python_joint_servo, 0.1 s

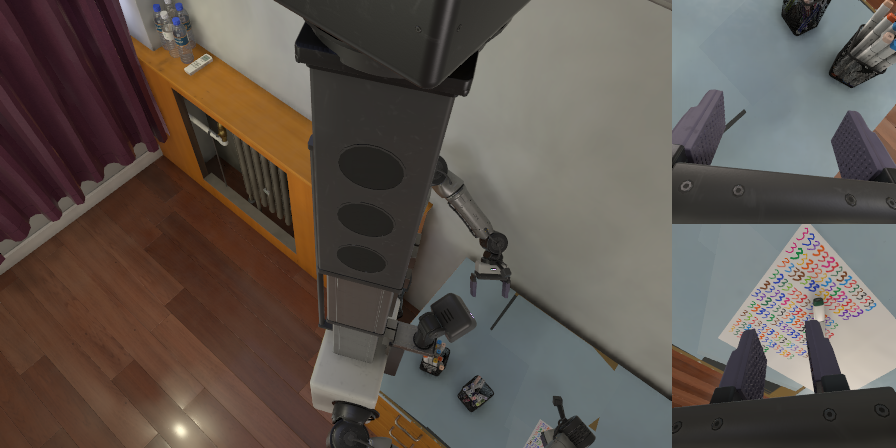R joints 83 10 -87 61 -94 86 -66, 636 -24 903, -2 6 -100, 89 45 1, 37. L joints -2 115 -22 122 -14 42 -97, 370 361 1000, 18 -74 -64, -97 -23 0, 94. Torso joints 278. Base. Camera 61 -461 2597, -14 50 -85, 96 27 1
right.servo_j([1.444, 0.173, -1.518, 1.067, -1.640, 1.505, -1.152])
right.gripper.move(0.037)
left.servo_j([-0.043, 2.009, -0.379, 2.136, -0.250, 0.725, -1.693])
left.gripper.move(0.094)
torso.move(0.278)
base.move(0.000, 0.000, 0.000)

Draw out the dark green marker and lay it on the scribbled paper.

right.servo_j([1.441, 0.200, -1.490, 1.112, -1.605, 1.511, -1.138])
